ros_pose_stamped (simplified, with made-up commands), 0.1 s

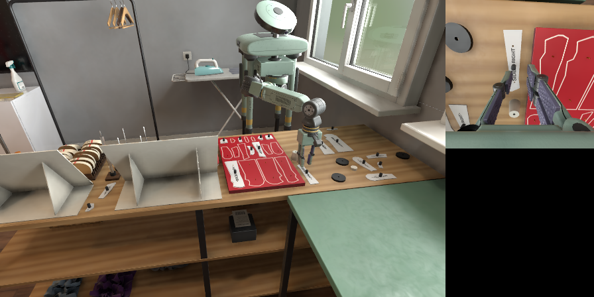R 808 -13 70, 0 -1 -100, 8 -100 1, 28. Base. Camera 1706 -427 666, -87 5 -49, 8 100 -4
pose: {position: {x: 0.8079, y: -0.0134, z: 0.0696}, orientation: {x: 0.999, y: 0.039, z: -0.001, w: 0.005}}
gripper: {position: 0.0281}
base: {forward: 0.0000, left: 0.0000, turn_left: 0.000}

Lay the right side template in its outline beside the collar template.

pose: {position: {x: 0.8092, y: 0.0023, z: 0.0487}, orientation: {x: 0.999, y: 0.040, z: 0.000, w: 0.003}}
base: {forward: -0.0001, left: -0.0001, turn_left: 0.000}
